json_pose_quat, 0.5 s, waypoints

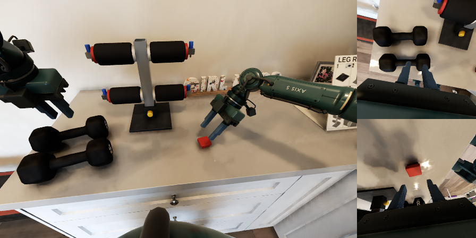R 468 -159 78, -10 55 -83, -98 -19 0, 54. L 447 257 210, 29 0 -96, 0 -100 0, 30. Base. Head -7 40. Camera 114 -10 441, 76 -9 -64, -12 -99 0
{"right": {"position": [0.468, -0.159, 0.078], "rotation": [0.189, -0.736, 0.609, 0.227], "gripper": 0.054}, "left": {"position": [0.447, 0.257, 0.210], "rotation": [0.002, -0.989, 0.001, -0.145], "gripper": 0.030}, "base": [0.000, 0.000, 0.000], "head": [-0.120, 0.699]}

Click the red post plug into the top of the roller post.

{"right": {"position": [0.468, -0.153, 0.028], "rotation": [0.185, -0.738, 0.606, 0.232]}, "left": {"position": [0.447, 0.258, 0.210]}}
